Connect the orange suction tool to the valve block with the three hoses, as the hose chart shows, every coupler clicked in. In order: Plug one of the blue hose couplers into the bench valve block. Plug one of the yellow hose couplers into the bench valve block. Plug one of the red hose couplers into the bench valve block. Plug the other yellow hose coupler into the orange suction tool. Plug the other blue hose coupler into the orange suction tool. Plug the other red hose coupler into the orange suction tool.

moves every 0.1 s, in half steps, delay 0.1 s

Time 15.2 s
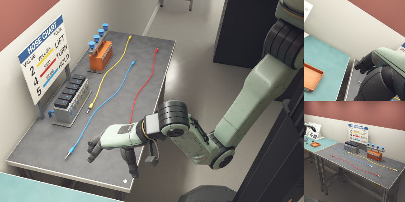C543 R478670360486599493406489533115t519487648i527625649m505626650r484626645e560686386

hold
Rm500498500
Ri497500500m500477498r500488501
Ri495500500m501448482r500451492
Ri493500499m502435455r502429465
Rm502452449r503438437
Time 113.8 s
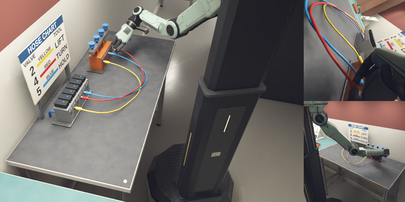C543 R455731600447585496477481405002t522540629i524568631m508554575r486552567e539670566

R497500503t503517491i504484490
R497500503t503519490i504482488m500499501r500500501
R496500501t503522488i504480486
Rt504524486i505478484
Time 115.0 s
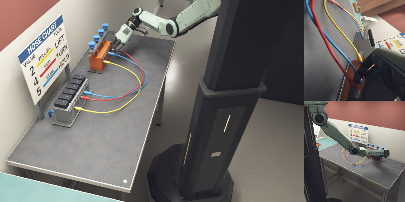C543 R452732601442581496479480404002t524540629i525568630m508554576r486552567e538669567

R473500509
R468500510
R464500511
R467502511
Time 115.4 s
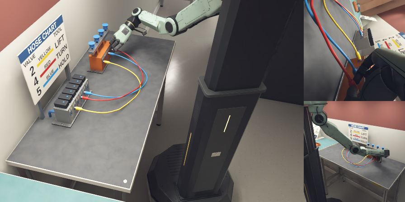C543 R449731601441580497478480404002t527540628i525568630m508554576r486552567e536667569

R471502510
R470500509
hold
R480502508
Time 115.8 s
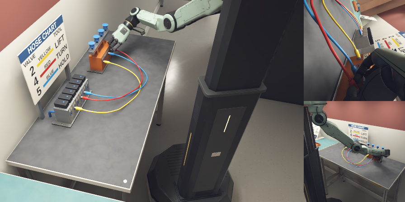C543 R447731602441581496479480404002t528540628i525569630m508554576r486552567e533664571

R491502505
R500502503
R504502502
R503502500
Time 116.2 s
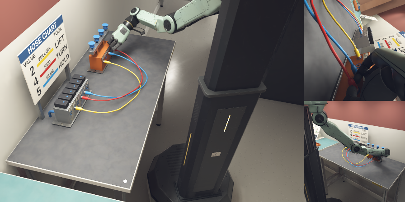C543 R447731602440580497479481404001t528541628i525569631m508554576r486552567e534666570

R503502500500500500500
hold
hold
R503500500t498516492i503484490
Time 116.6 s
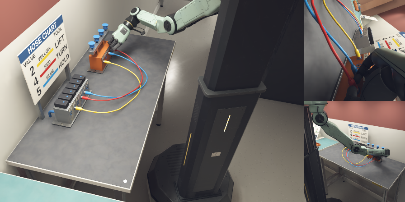C543 R447731602440580497479481404001t527541628i525569631m508554576r486552567e535666569

R503498500t500504498i501496498
Rt500499500i499500500
R503494500i499501500
R510478496t500498500i499501500
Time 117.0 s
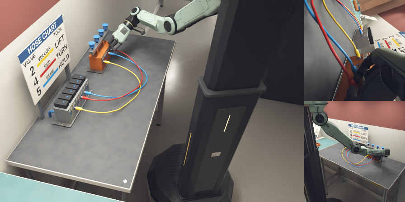C543 R448731602440580497478481404002t527540629i524570632m508554576r486552567e535666569

R519464494
R530454486t498496500i499505499m500499504r500498503
R535448479t497493501i499508499m500499507r501497507
R538450473500500503500t497491501i499511499m500501508r501497508
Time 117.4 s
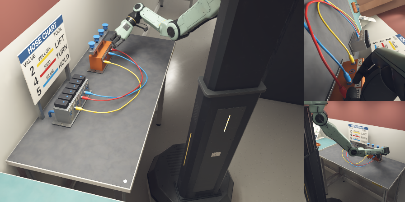C543 R453722600440580498478481404006t526538628i524573631m508553578r486551569e540672565

R541454468503500506500t497489501i499511500m500500507r501498508
R544458462504500507500i499508500m500500507r500500506
R544458459504498507500t498496499
R550456454504498507500
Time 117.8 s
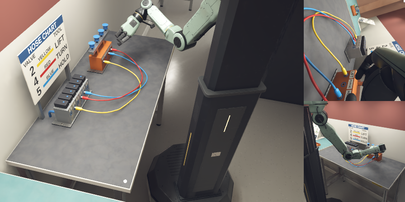C543 R462712593437578500478483404023t523526629i523585631m508553587r487548578e549681555

R553454449505498509500r500500501
R550458451505500509500
R543464458503500506500m500500501
R533472467501498504500
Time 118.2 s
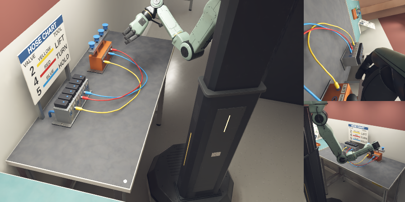C543 R473702582433574504479487403024t522526628i522586631m508553589r487549580e558688545

R522480480503498503500
R512490489
hold
hold
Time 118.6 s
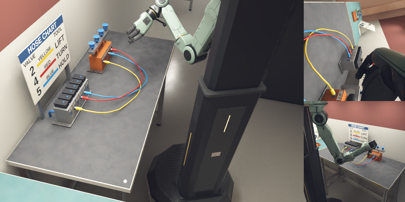C543 R477698578432573505480488403024t522526628i522586631m508553590r487549580e561690540

hold
hold
hold
hold
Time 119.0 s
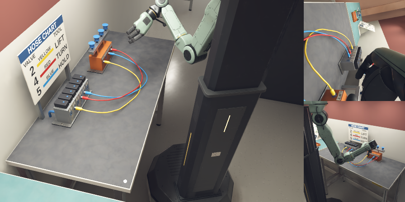C543 R477698578432573505480488403024t522526628i522586631m508553590r487549580e561690540

hold
hold
hold
hold
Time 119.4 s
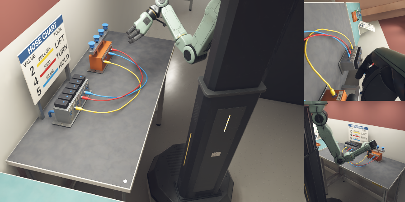C543 R477698578432573505480488403024t522526628i522586631m508553590r487549580e561690540

done
